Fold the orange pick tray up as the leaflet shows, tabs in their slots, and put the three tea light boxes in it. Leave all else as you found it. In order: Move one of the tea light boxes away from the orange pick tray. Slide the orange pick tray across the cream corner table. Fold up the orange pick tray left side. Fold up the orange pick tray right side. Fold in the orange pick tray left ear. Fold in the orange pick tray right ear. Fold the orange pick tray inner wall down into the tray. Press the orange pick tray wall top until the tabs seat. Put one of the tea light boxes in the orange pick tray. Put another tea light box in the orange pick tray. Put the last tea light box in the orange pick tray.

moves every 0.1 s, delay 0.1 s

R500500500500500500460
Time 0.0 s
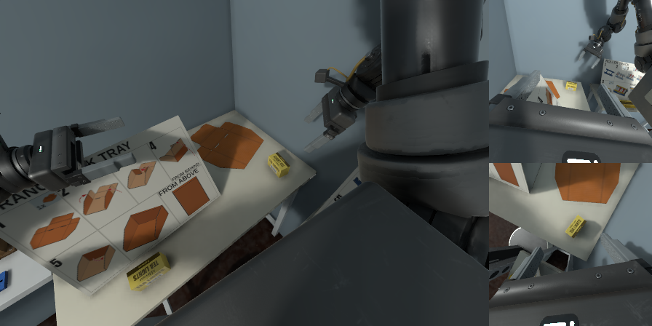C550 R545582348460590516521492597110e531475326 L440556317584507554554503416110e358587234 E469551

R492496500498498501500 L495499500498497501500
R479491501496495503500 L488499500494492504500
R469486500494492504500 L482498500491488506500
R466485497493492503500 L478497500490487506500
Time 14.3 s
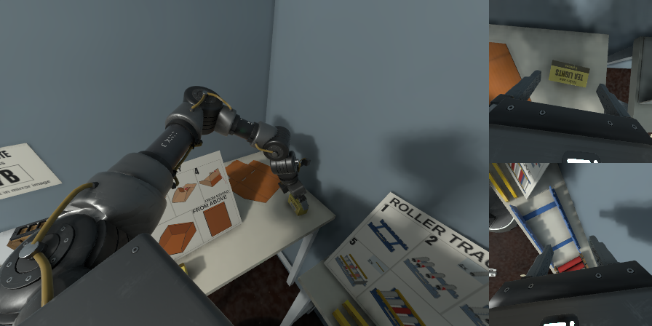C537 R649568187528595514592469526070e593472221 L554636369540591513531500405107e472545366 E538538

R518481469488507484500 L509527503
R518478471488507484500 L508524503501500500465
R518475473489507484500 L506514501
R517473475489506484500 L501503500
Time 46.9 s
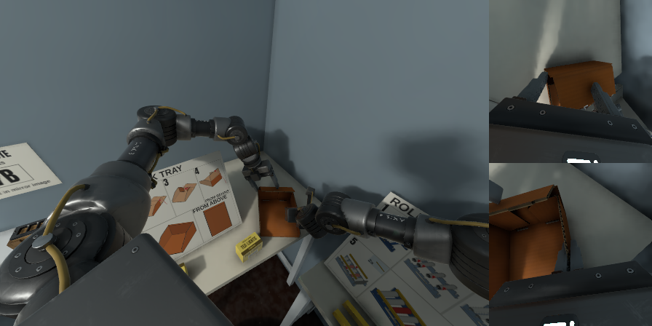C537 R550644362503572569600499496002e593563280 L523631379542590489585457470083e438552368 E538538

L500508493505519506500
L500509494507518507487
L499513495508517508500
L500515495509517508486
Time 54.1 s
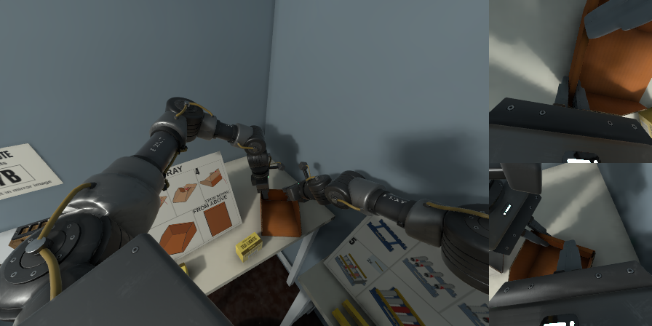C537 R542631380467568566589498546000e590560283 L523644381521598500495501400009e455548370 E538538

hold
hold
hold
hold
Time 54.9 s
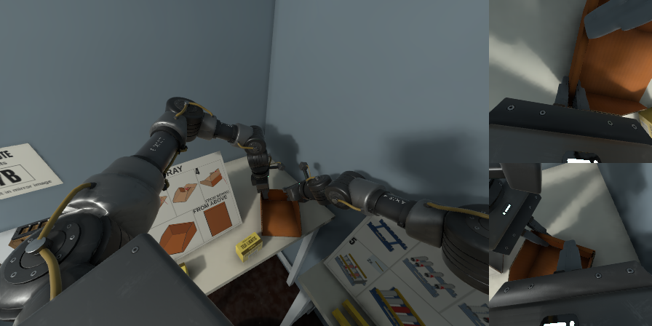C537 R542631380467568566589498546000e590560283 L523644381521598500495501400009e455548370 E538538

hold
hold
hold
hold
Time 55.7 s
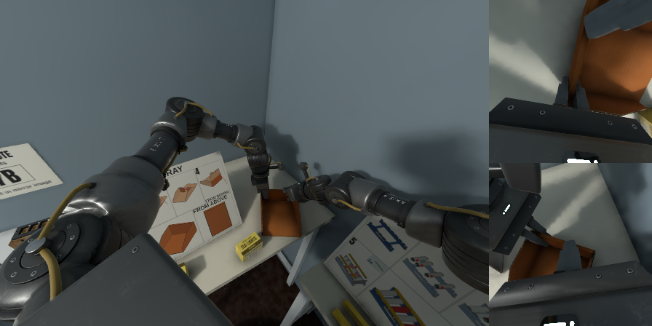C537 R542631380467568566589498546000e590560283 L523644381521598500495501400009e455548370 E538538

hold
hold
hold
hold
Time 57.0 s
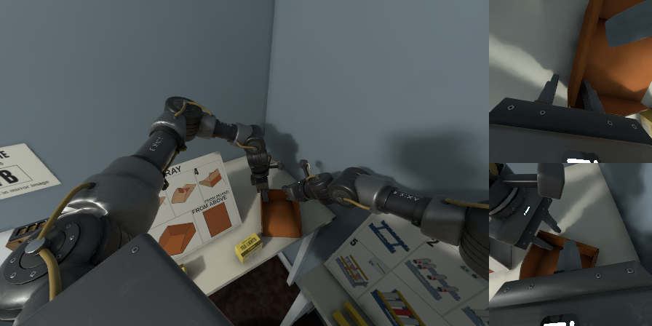C537 R538625372466568565588498547000e596553278 L523643380521598499495500400044e454546368 E538538

R477499458500497501500e512490494 L495449500
R477501459500497501532 L492444500500499500503
R477501459500497501500 L488441499500499498500e478466493
R477500457499497500516 L486440497500498497506e474466491
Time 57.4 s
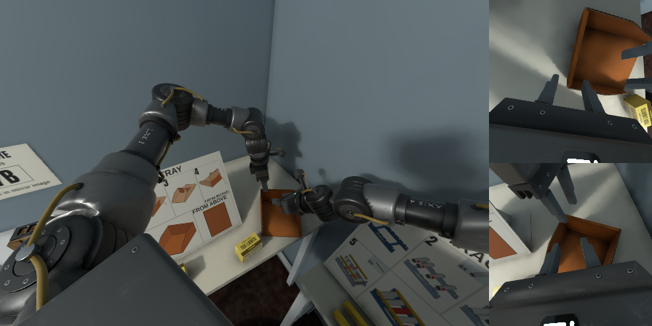C537 R529624356463567564586498551049e600550276 L520622380522598500496500400045e447534366 E538538

R476500457499497500500 L484440496500498497500
R476500458500497501513 L484441496499498497503
R477502458500497501500 L484441498499498496500
R478503458500497501513e497501503 L482442501499498496508
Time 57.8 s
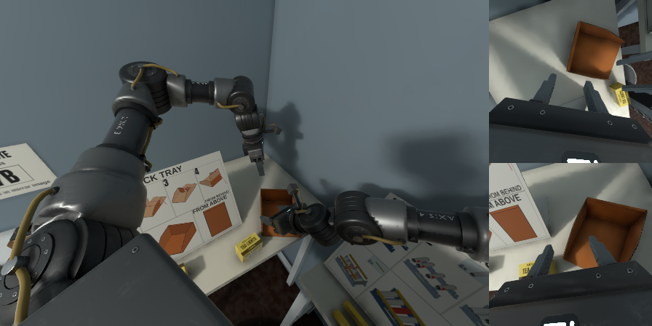C537 R520624339461567563584499554075e601550276 L514598379527596500498500400053e435523362 E538538

R477505459500497500500 L476447507500496494500
R477509459500497500509 L469455515500494491512
R478513463499497500500 L462474525500493487500
R482514469 L457490535501492485511
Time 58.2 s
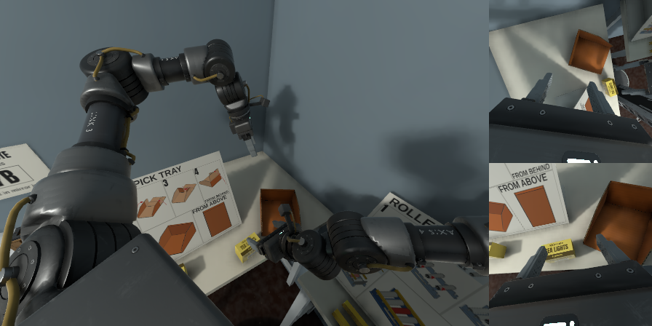C537 R510626323458567561582499557097e598552278 L504578383537593502505501400073e419521358 E538538

R490510482500499500500 L455498540502491484500
R496505493500499501500 L455498541502490484512e452528483
R500501499 L455495539503490484500
L455491535503491485509
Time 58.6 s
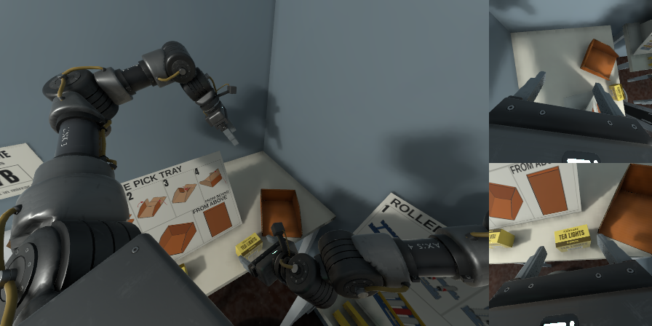C537 R507629316457567561581500558097e598555278 L486577399556583510517500402097e400532351 E538538

L455485532504491486500
L460483527504492487500
L475488516502495492500
hold
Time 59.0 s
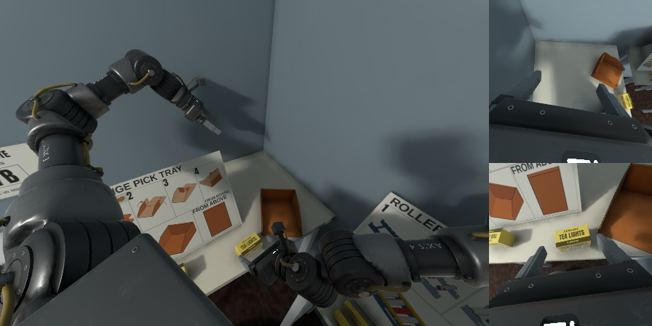C537 R507629316456567560581500559097e598555278 L469571411569570520528500404106e390540346 E538538

hold
hold
L501500500
R497507504 L499500500
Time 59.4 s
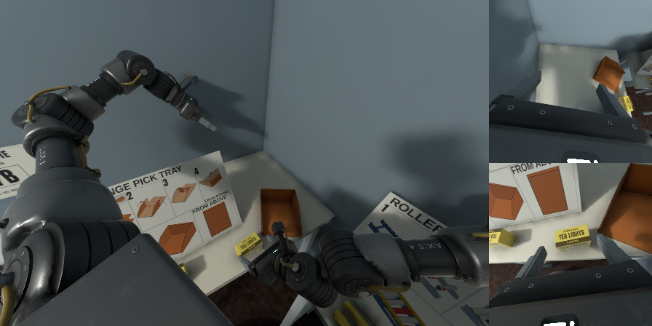C537 R507629317456567560581500559097e597555278 L468570411569569521529500404106e390540346 E538538

R492521510e491518503
R489530515e488527504
R489529516
R490524515
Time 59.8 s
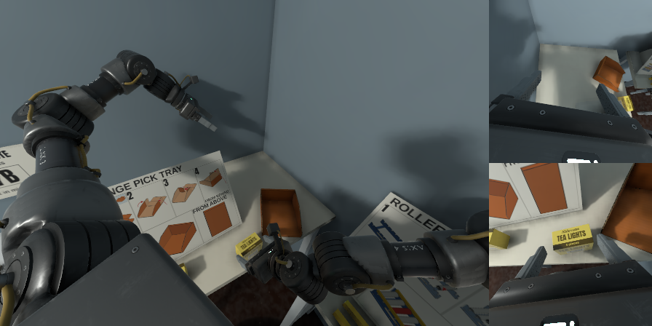C537 R504637321456567560581500559097e594564279 L468570411569569521529500404106e390540346 E538538

R490521513
R492515510
R496508505
hold
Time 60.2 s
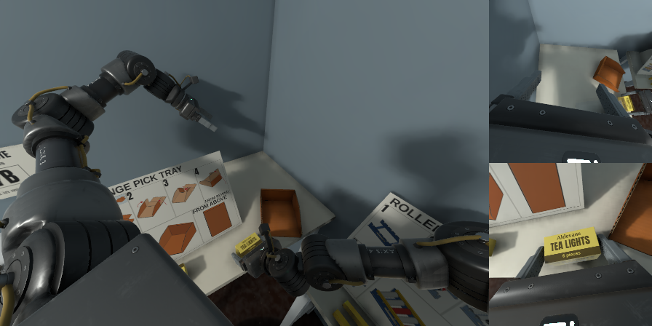C537 R500645326456567560581500559097e590570280 L468571411569570521529500404106e390540346 E538538

hold
R501499499500500500475
hold
R500500500
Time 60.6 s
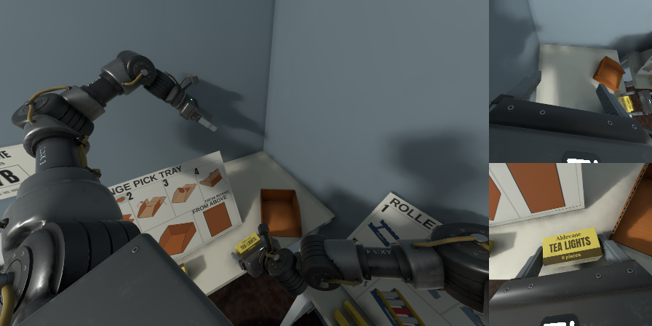C537 R500645326456567560581500559085e590570280 L468570411569570521529500404106e390540346 E538538

hold
hold
hold
R501491501
R502476502500501500500
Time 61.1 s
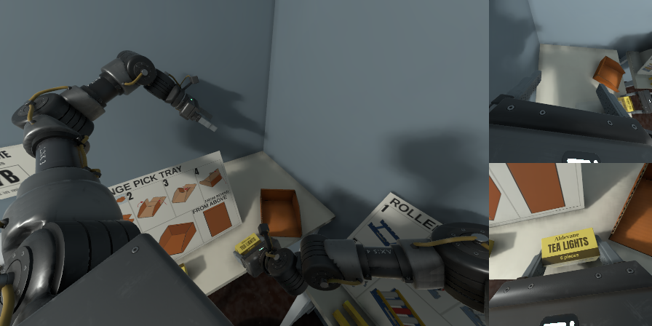C537 R500644326456567560581500559080e590569280 L468571411569570521529500404106e390540346 E538538

R505459508500503500500
R510450515500506500500e500454505
R515447522500509500500
R519448528500511499500
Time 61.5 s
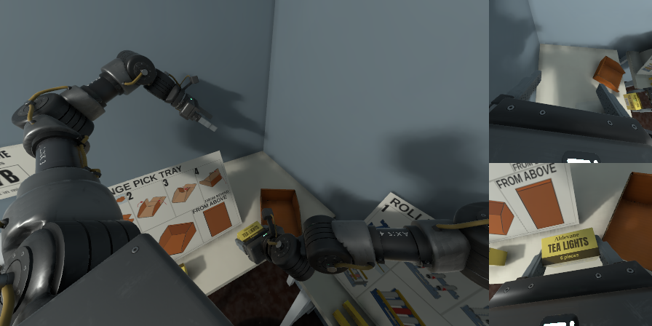C537 R504626331461567563585500553080e591553281 L468570411569570521529500404106e390540346 E538538

R523458535500513499500
R529473543500517500500
R534487548500519500500
R536495551501520500500e489496504
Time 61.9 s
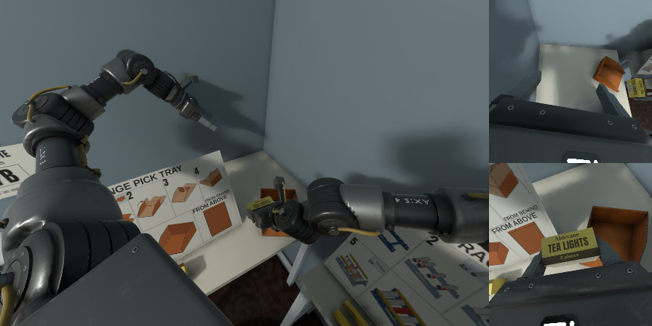C537 R515614347475567570594500533080e589543281 L468570411569569521529500404106e390540346 E538538

R536503552501520500500
R535512550501521500500
R532521545500519500500
R529528539500516499500
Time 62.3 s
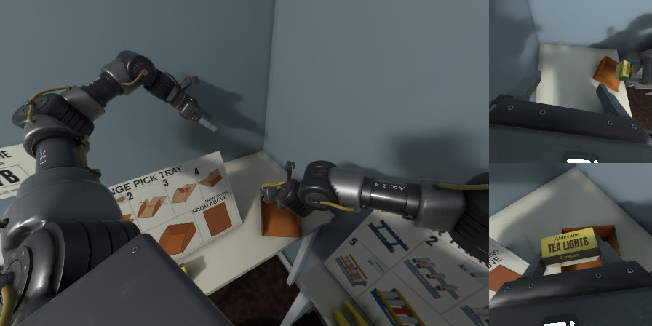C537 R529618367495567574600501506080e582547284 L468571411569570521529500404106e390540346 E538538

R521525528501511499500
R510514513
R503504502501502500500
hold
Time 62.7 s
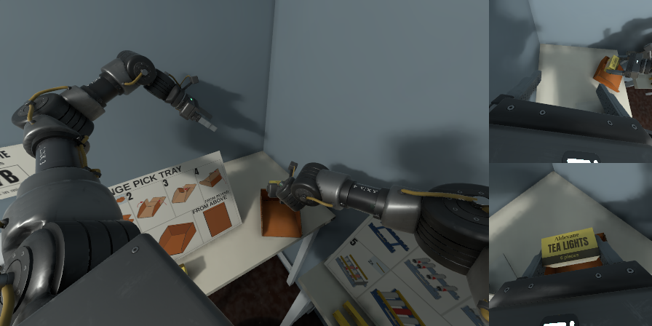C537 R534624374503567575600500496080e578553285 L468571411569570521529500404106e390540345 E538538

hold
R499514500
R499528500
R499535499
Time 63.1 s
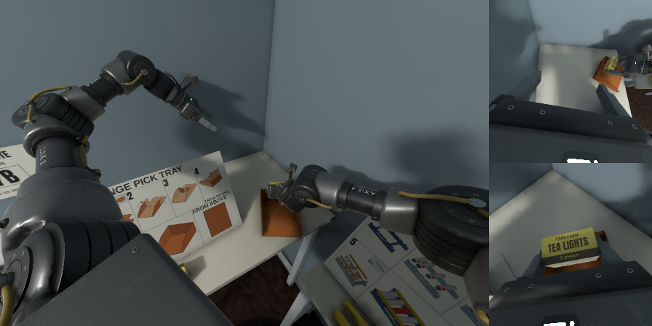C537 R534629374503567574600500496080e577557286 L468570411569570521529500404106e390540346 E538538

R500532498e499529498
R501529498e500530497
R501525499e502526496
R501517500e500520497
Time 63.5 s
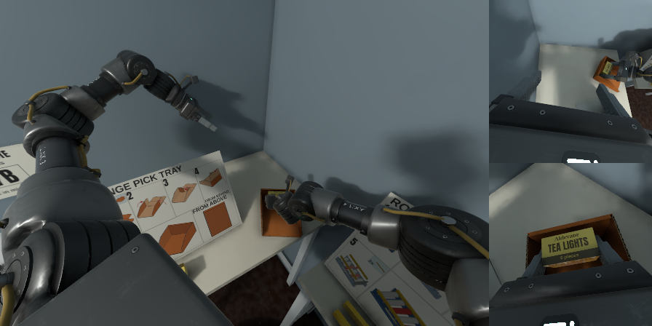C537 R534641374503567574600500496080e577568285 L468570411569569521529500404106e390540346 E538538

R500510500500500500517e502513497
R500503500e502507498
hold
R500500499
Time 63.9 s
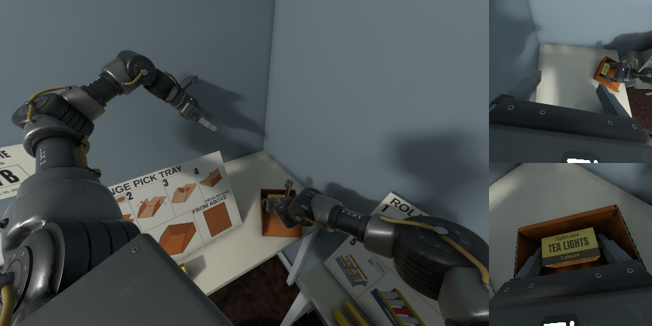C537 R534644374503567574600500496097e577572284 L468570411569569521529500404106e390540346 E538538

R500498498
R500486493
R500472489
R500459486
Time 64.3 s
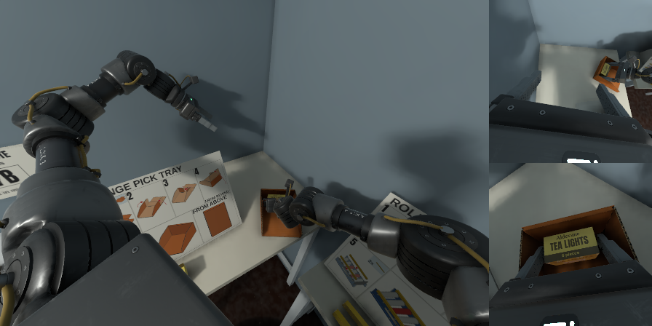C537 R534639372503567575600500496097e580568284 L468571411569570521529500404106e390540345 E538538

R497455483500499500503
R486462474501497500500
R474476464501494500504
R465490457502491500500
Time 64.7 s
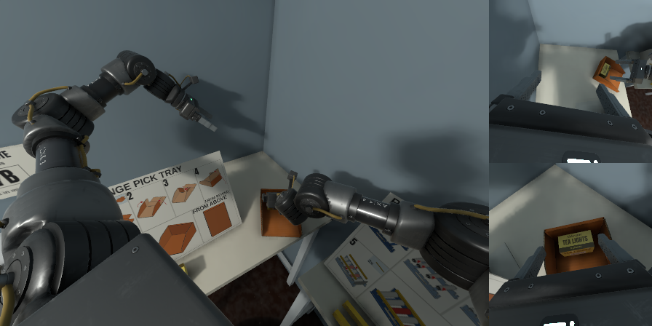C537 R529625362500566575600500500101e585560283 L468570411569569521529500404106e390540346 E538538

R461499454502489500500e498500500
R460505452502489500500e494505502
R460506452502489500504e489506503
R462506454502490500500
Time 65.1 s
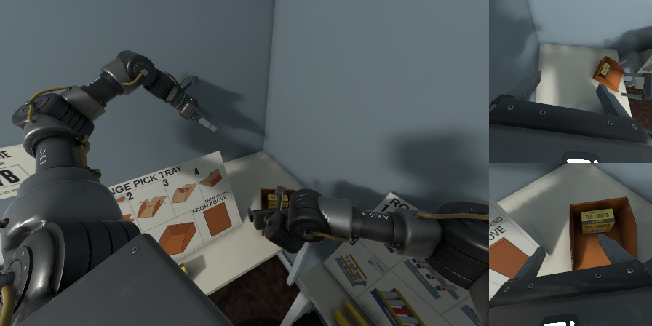C537 R513625343488563577599500515105e583562284 L468570411569570521529500404106e390540346 E538538

R466504460502491500500
R479502476501494500500
R491501489
hold
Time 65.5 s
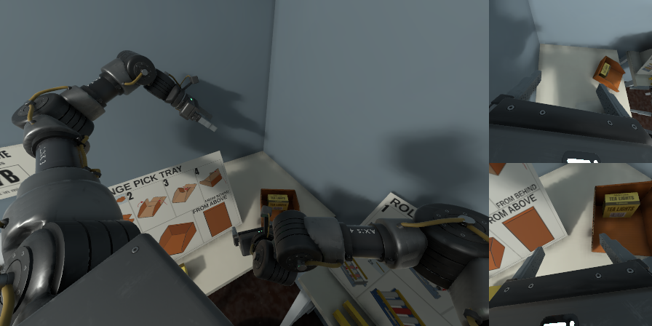C537 R504626333482562577597499524105e579564285 L468570411569569521529500404106e390540346 E538538

hold
hold
B497500502
R500500500 B487500508
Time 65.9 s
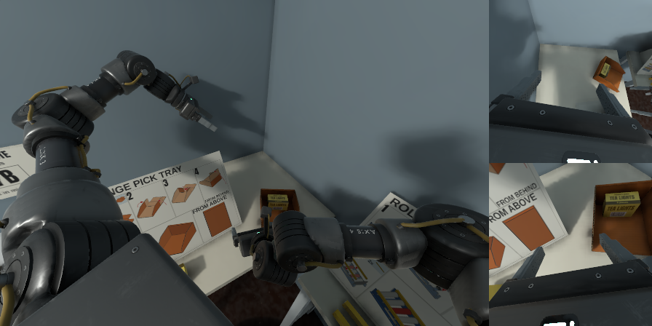C537 R504626332481562576597500524105e579564284 L468571411569570521529500404106e390540345 E538538

B473500516
R497498497501500500500 B460499524
L494496494501499499500 B449499531
R497498497 B440498536
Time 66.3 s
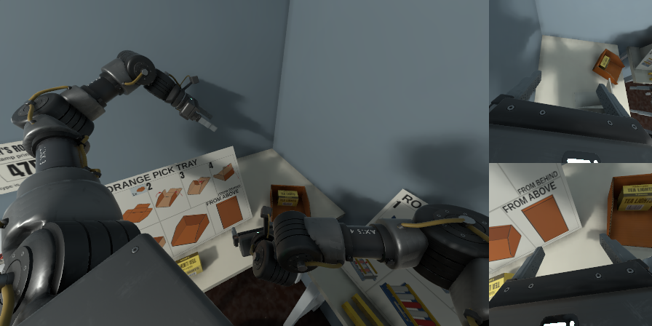C537 R504626332481561577597500524105e579564284 L468571411569570521529500404106e389540345 E538538

R498499498 B438498537
B438498538
L501500500 B442498534
B449498530
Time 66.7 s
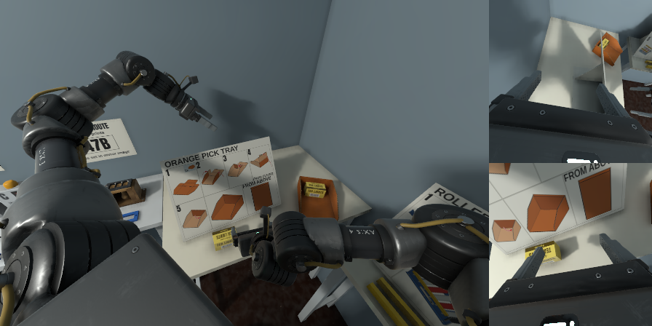C537 R504626333481561577597500524105e579564285 L468570411569569521530500404106e390540346 E538538

B460499523
B473499514
R504501502 L505501502 B488500506
hold
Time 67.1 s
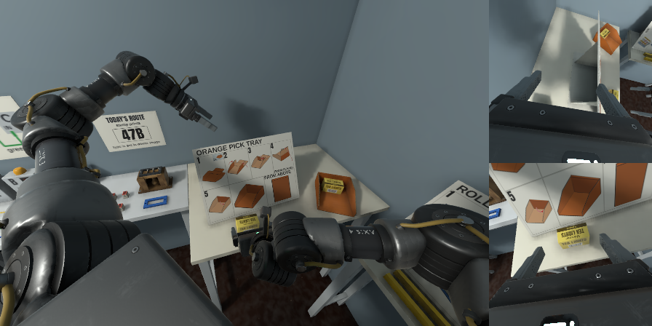C537 R504626333482561577597499524105e580564286 L468570412569569522530500404106e391540347 E538538

hold
L502501502
hold
hold
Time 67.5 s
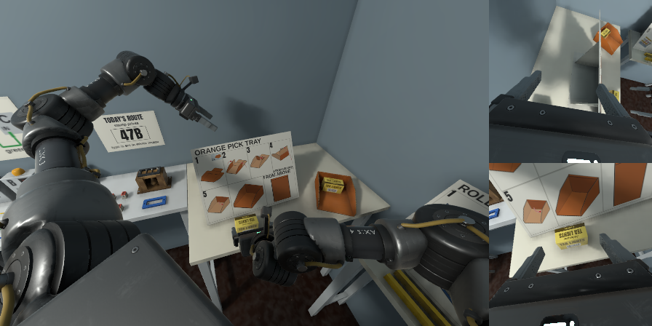C537 R504626333481561577597500524105e579564285 L468570411569569521530500404106e390540345 E538538

hold
hold
hold
hold
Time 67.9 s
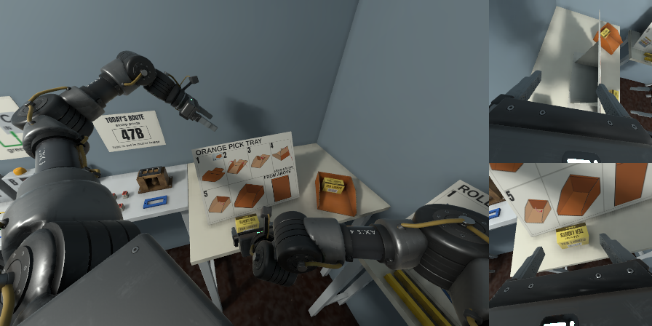C537 R504626333481561577597500524105e579564284 L468571411569569521530500404106e389540345 E538538

hold
R498511508
R496523518
R495530525e500524497
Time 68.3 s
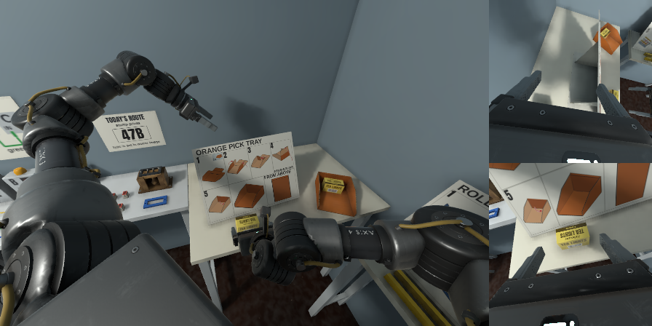C537 R503630336482562577597500524105e579567285 L468570412569569521530500404106e390540346 E538538

R495529525e500531494
R496525520e500529494
R496520516e497521496
R496517515e495517497
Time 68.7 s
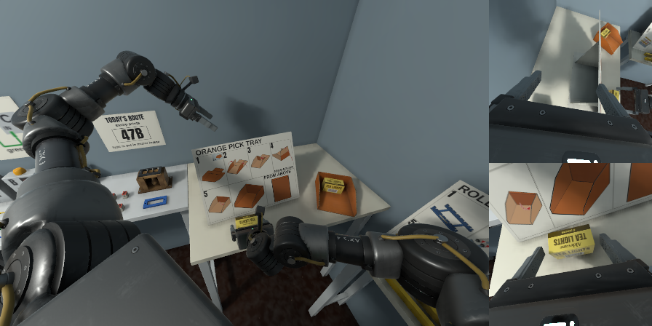C537 R501641345482562577597500523105e578577283 L468570411569569521530500404106e390540345 E538538

R496515515e496518496
R498510510e497513497
hold
hold
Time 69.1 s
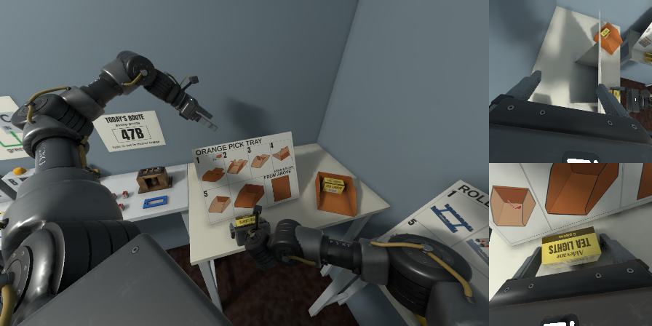C537 R500645349482562577597500524105e576582281 L468570411569569521530500404106e390540345 E538538

R500499499500499500466
hold
R500500500500500500500
hold
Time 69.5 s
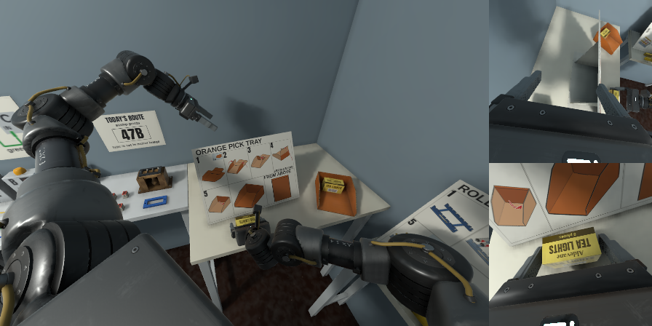C537 R500645349481562576597500524088e577582282 L468570412569569521530500404106e390540346 E538538

hold
hold
R501497500 L499501500
R503484501 L495508502
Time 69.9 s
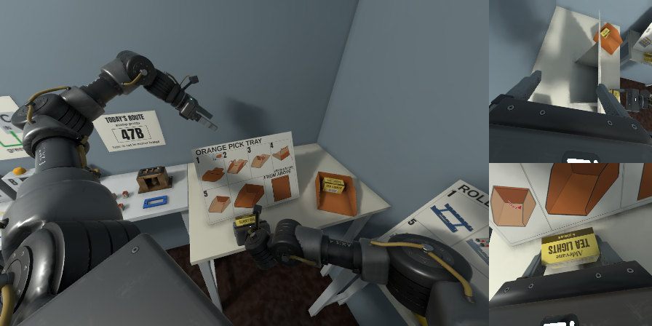C537 R500644349481562576597500524080e577582282 L468570412569569521530500404106e390540346 E538538

R507468503500501500500 L491517505500500501500
R519458507500504500500 L487524507
R532457512500506500500 L484528508500500501500
R546465517500508500500 L483529509499500501500
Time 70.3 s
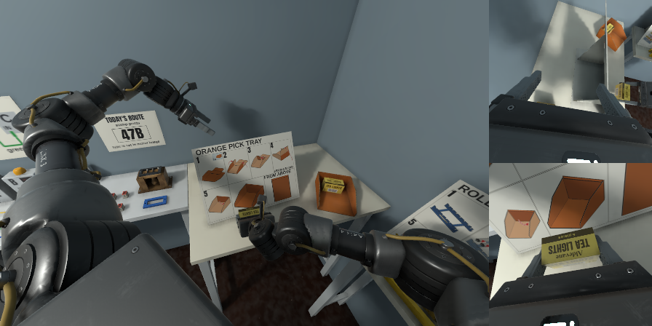C537 R507630351484561577598500520080e582576282 L464579414568570521529500404106e388543345 E538538

R553476520500508500500 L484529509
R557487522500508500500 L484529508500499502500
R559494523500508500500 L483531507
R559498523500508500500 L484530506500500501500
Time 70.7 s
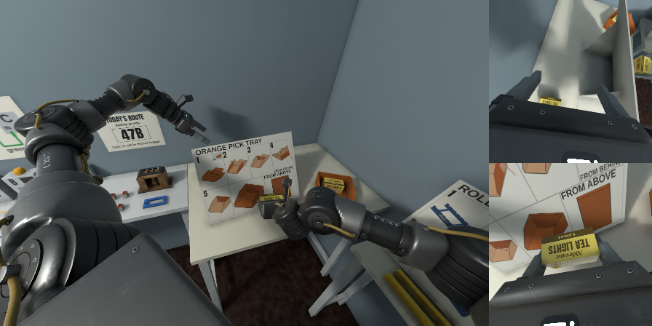C537 R529624360493562578600500509080e593571278 L457591418567572521530500405106e387546344 E538538

R559499522501508500500 L483531505499500501500
R558499522501508500500 L484530504500500502500
R559499522500508500500 L484530504
R559499522500508500500 L484530503500500501500
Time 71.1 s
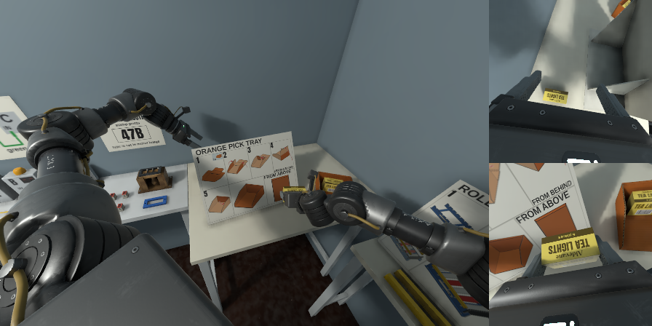C537 R552624369501562579600500498080e602569274 L450603420566573520529500404106e387549344 E538538

R559499522500508500500 L483532502499499501500
R559500521500508499500 L484531501499499502500
R559499522501508500500 L484531501
R558500521501508500500 L485531501
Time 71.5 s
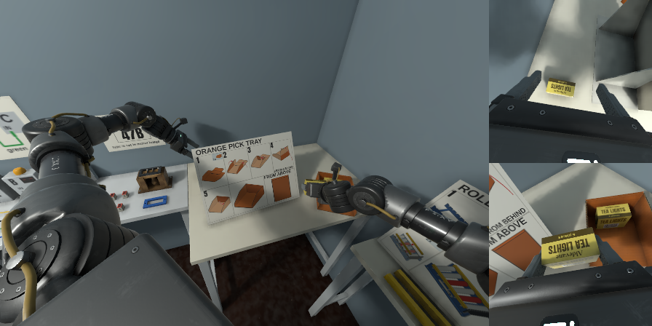C537 R576623378510562578599500487080e605568272 L444616420564574520530500405106e387552344 E538538

R559500521500508500500 L485531501500500501500
R555500520500509499500 L486528501500500502500
R549501518500508499500 L488524501
R529501510501505500500 L493514500
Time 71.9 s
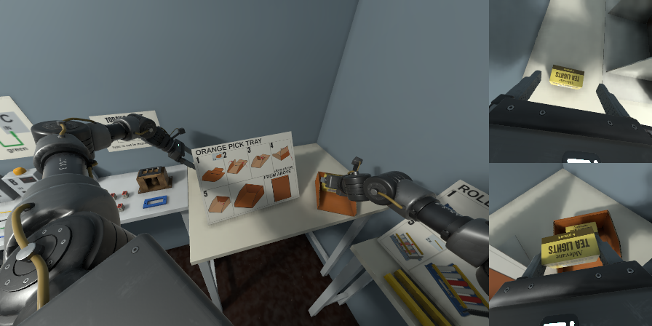C537 R598624386519562576597500476080e603568273 L438627421563575520530500405106e387554345 E538538

R512500504
R501499499500501500500 L500499499
hold
hold
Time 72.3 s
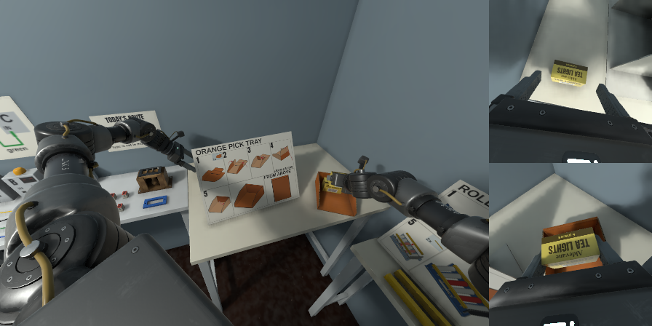C537 R601624387520562576597500474080e603568274 L438629421563575520530500405106e387554345 E538538

hold
R499514500 L506511502
R499527499 L511522503
R500536499 L515528504
